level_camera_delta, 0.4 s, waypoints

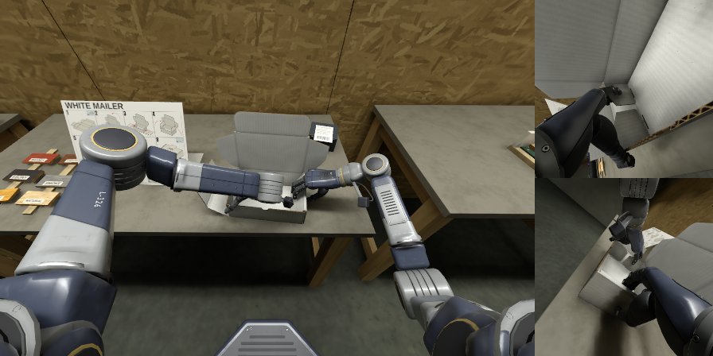R 122 546 406, -34 94 8, -93 -35 13, 31, tips 15 28 124, 23 75 126, 6 74 125, -10 41 64, -21 39 59. L -116 541 401, -62 78 -5, 2 -5 -100, 96, tips 2 12 120, 28 -122 115, -2 -121 118, -14 -118 115, -28 -114 95. Base. Head 0 48. Camera 594, 0 74 67, 100 0 0

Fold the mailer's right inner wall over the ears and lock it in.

R501500498494499486495t499505500i500500500m500500500r499499502l500500500 L500503500499500501499t501497501i495504502m505501501r501500500l500499500 B500500500
